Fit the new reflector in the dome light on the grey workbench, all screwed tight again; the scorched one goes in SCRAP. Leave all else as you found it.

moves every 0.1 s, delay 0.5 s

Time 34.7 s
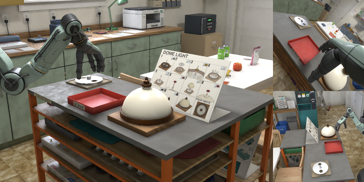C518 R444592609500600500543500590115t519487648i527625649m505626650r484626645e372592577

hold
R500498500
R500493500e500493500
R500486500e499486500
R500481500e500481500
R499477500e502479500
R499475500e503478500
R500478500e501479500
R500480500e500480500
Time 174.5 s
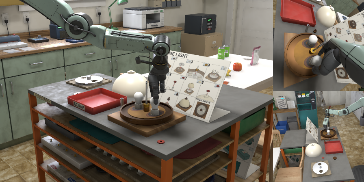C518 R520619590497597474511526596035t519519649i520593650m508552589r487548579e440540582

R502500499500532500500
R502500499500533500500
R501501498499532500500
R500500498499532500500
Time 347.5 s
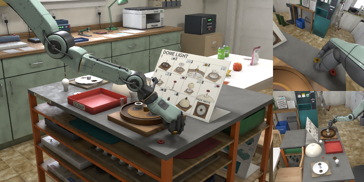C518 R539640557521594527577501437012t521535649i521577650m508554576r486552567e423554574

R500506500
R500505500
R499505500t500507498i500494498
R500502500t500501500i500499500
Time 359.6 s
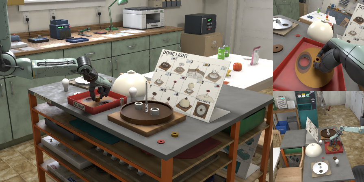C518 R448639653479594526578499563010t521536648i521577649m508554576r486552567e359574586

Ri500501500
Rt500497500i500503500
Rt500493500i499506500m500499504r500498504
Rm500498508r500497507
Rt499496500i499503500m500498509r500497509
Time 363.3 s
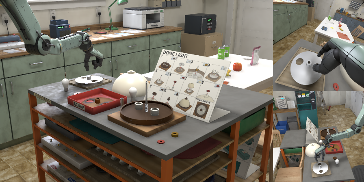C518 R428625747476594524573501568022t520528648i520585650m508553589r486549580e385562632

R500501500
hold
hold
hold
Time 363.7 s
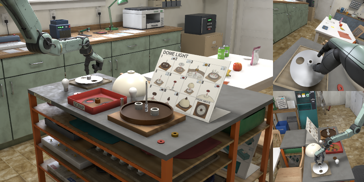C518 R428627746477594525573500568022t520528648i520585650m508553589r486549580e385562632

R493508506
R486516512
R487519511
R492518507
R496511502
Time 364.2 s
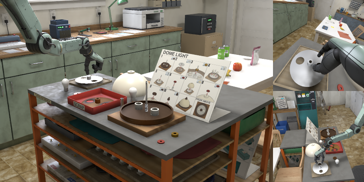C518 R428627746477594525573500568022t520528648i520585650m508553589r486549580e385562632

R499502500501500500500
hold
hold
Rt500504500i500496500
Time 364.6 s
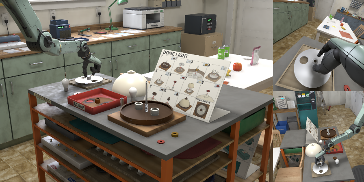C518 R423634750477594524573501568022t520528648i520585650m508553589r486549580e384559637

Rt500507500i501493500
Rt500510501i501490501
Rt500499500i500499500
Rt500505498i500494498m500500498r500500498
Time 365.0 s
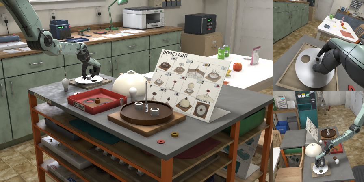C518 R423636751477594525573500568022t520528648i520585650m508553589r486549580e384559637

Rt501513496i502487496m500499496r500500496
Rt502519495i503482495
Rm500500496r500500496
Rt502518495i503482494m500500496r500500497
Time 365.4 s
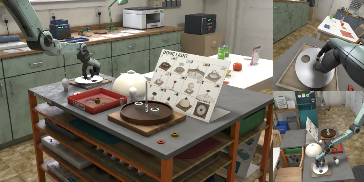C518 R423636751477594525573500568012t520534649i521578651m508553589r486549580e384559637

Rt502518495m500500496r500500497
Rm500500496r500501497
Rm500500496r500501497
R500498500
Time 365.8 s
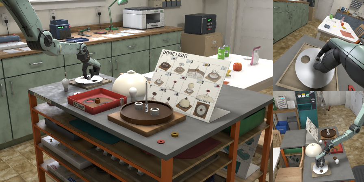C518 R423636751477594525573500568010t520535648i521576650m508552586r486549576e384559637

R501486500m500500496r500501497
R502472497
R506464489
R511464478m500502499r500501498
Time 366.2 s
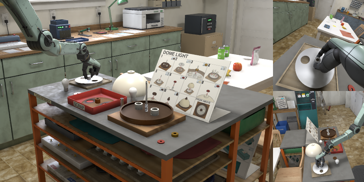C518 R423636751477594525573500568010t519535648i522576649m508552580r486549572e384559637

R518471469500500500500
R522481462
R524487459
R524489459499501501500
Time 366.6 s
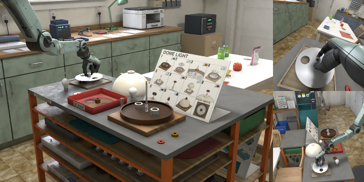C518 R424628750477594525573500568010t519536648i522576649m508552577r486550569e383562632

R524490459
R524490458t504518495
R524490458500500500500
R525490458500501500500
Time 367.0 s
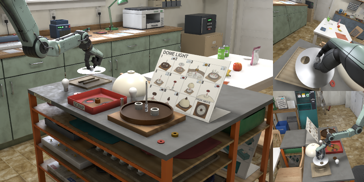C518 R432616735477594526573499568011t519536648i522576649m508554576r486551567e383567621

R525490458
R524489458
R524490458499501500500
R524489459
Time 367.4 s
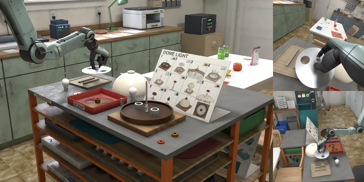C518 R444611715477594526574499567011t520536648i522576649m508554576r486551567e383570611

R524489458
R524490458
R525490458
R525490458499501500500
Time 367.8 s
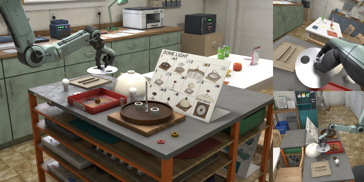C518 R453607698478594526575499566011t520535648i522576649m508554576r486551567e383571604

R524489458
R524489459500501501500
R524489459
R524489458
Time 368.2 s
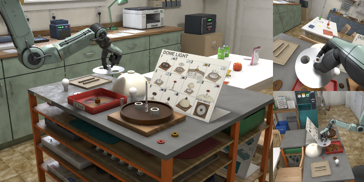C518 R464602680478594526575499566011t520535648i522576649m508554576r486551567e385571600

R524489458499501500500
R524489459
R524489459
R524489459
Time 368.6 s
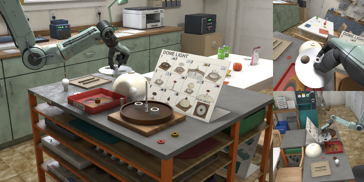C518 R475597662478594527577500564011t520535648i522576649m508554576r486551567e390570596

R524489459499501500500
R524489459
R524489459
R524489460500501500500
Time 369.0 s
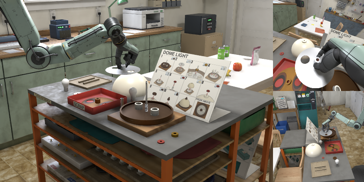C518 R487592641478594527577500564011t520535648i522576649m508554576r486551567e399568592

R524489459
R523490459t504519495i502483495
R522498461
R520508466499501500500
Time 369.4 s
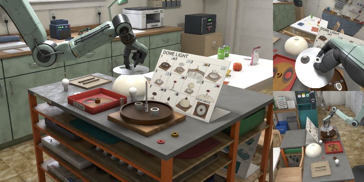C518 R498587622478594527578500563011t520535648i522576649m508554576r486551567e409564586

R512517479
R504521493
R500514500
hold
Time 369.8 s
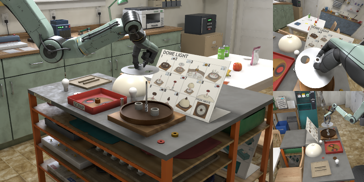C518 R507583606478594527578500562011t520536648i521576650m508554576r486551567e419557579

hold
hold
hold
hold
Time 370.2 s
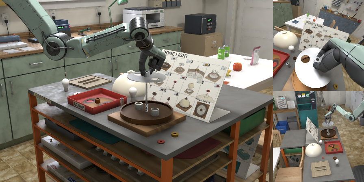C518 R512591598478594527579500562010t521536648i521577650m508554576r486551567e420556576

hold
R500501500500500499500t502517495i503481494
R500503500501501498500
R499504500501502499500
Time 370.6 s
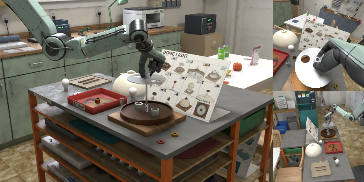C518 R512591598479594527579500562010t521536648i521577650m508554576r486551567e420556576

R499504500
R500504500500501499500
R500505500
R500505500
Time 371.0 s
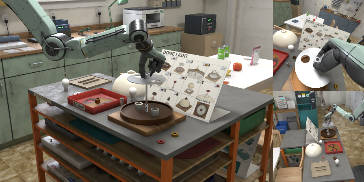C518 R512592598480594527579499561010t521536648i521577650m508554576r486551567e419557576

R500504500
R500503500
hold
hold
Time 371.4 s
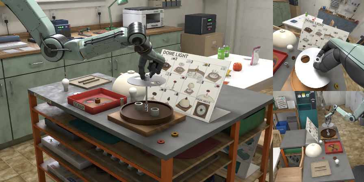C518 R512594598481594528580498560010t521536648i521577650m508554576r486551567e418558577

hold
R500512500
R500525500
R499531500t501517495
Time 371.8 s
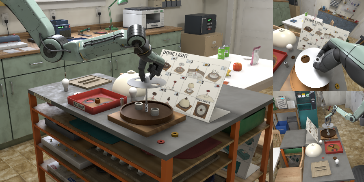C518 R512596598482594528580498560010t521536648i521577650m508554576r486551567e418558577

R500532500
R500533500
R500532500
R499529500
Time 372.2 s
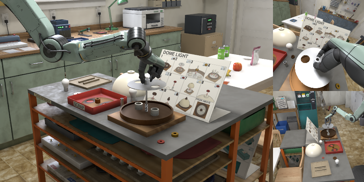C518 R512601598481594528580498560010t521536648i521577650m508554576r486551567e417558577

R499524500
R500513500
R500503500
hold
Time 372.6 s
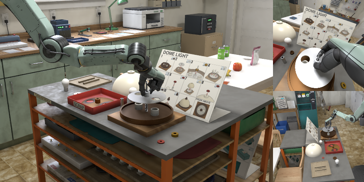C518 R512616598481594528580498560010t520536648i521577650m508554576r486551567e417558577

hold
hold
hold
hold
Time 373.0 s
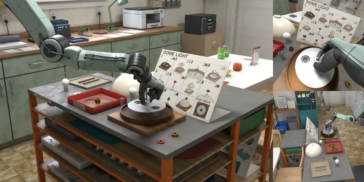C518 R512623598481594528580498560010t520536648i521577650m508554576r486551567e418558577

R500501500
R499503500
R499504500
R500504500
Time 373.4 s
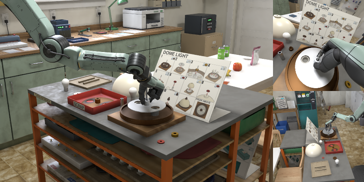C518 R512623598482594528580498560010t520536648i521577650m508554576r486551567e417558577

R500505500
R500505500
R500505500
R500505500
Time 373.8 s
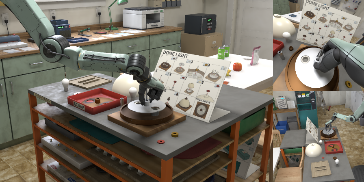C518 R511624598482594528580498560010t520536648i521577650m508554576r486551567e417558577

R500504500
R500504500
R500505500
R500505500
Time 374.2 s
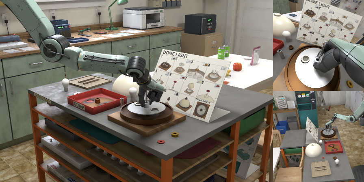C518 R511627599481594528580498560010t520536648i521577650m508554576r486551567e418558577

R500505500
R500504500
R500503500
hold
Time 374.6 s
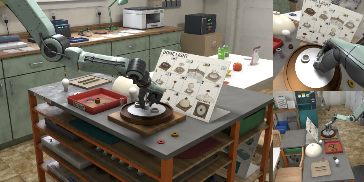C518 R511629598481594528580498560010t520536648i521577650m508554576r486551567e418557577

hold
R500502500500500501500t500509498i501490498
Rt500499500i500499500
Ri500501500
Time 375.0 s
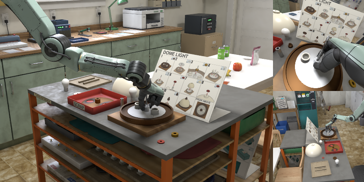C518 R511630598482594528580498560010t521536648i521577650m508554576r486551567e419557576

hold
Rt500499500i500501500
hold
Rt500495500i499505500m500500501r500500501
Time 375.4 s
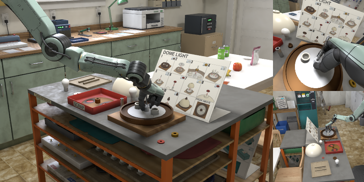C518 R512630598481594528580498560012t521535648i521578650m508554576r486551567e420557576

Rt500493500i499507499m500499506r500498506
Rt499494500m500498509
Rt499497500i499502500m500498509r500499506
Rm499500507r500499507
Rm499500503r500499506
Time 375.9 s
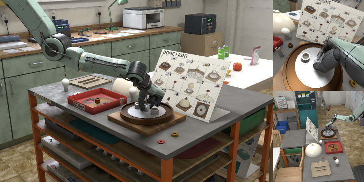C518 R511631598481594528580498560014t521534648i521580650m508554576r486551567e419557576

Ri500499500m500500503
Rm500500502r500500502
hold
R501492498
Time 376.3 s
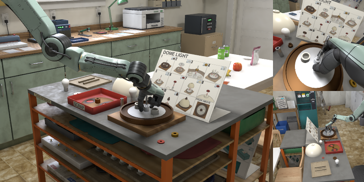C518 R511631598481594528580498560022t520527648i519586650m508552586r486549575e419557576

R504478494
R509470487
R514469479500501500500
R515477476500506500500
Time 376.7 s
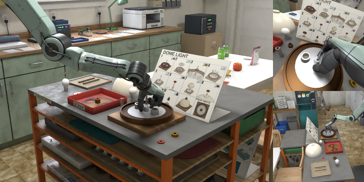C518 R511630598481594528580499560023t520527648i520586650m508552589r486549580e419557576

R512489479500513500500
R508500481500517501500
R506505482500518501500
R507507482500518500500
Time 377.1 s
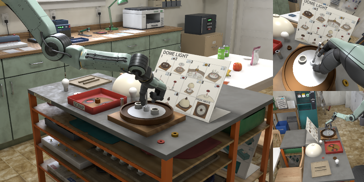C518 R515619593482594528581498559023t520527648i520586650m508552589r486549580e421555574

R507508481500518499500
R507508480500518500500
R507508481500518500500
R507508482499518500500
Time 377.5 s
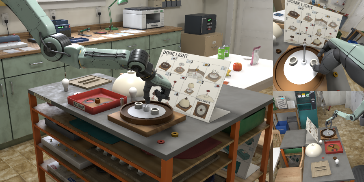C518 R520617584487594532592499539023t520527648i520586650m508552589r486549580e419557572

R507508482499518500500
R507507481500518500500
R507508481500518500500
R507509481499518500500
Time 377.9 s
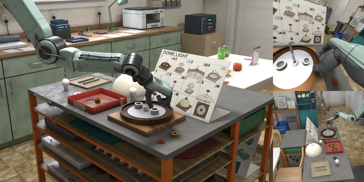C518 R524621574498594535600499508023t520527648i520586650m508552589r486549580e414559572

R507508482499518500500
R507508483499518500500
R507508482499519500500
R507508482499518500500
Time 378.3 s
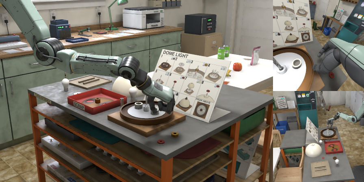C518 R527624567506594535599500484023t520527648i520586650m508552589r486549580e412561572

R508508483499518500500
R507510485499516500500
R504515490499510500500
R502514495499505500500
